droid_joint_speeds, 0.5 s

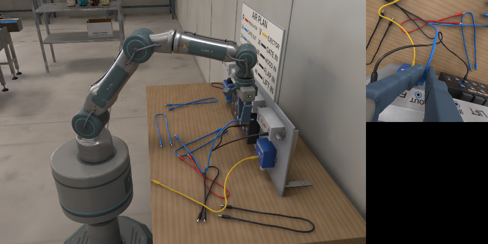R joints 11 31 69 1 79 -17, 647 -115 1033, 3 0 -100, -11 99 0, 9. Torso joints 50. Base. Camera 415 -1222 1663, 0 87 -50, 100 -1 -1

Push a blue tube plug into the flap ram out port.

[0.00, 0.00, 0.00, 0.00, 0.00, 0.00, 0.94, 0.000, 0.000, 0.000, 0.000]
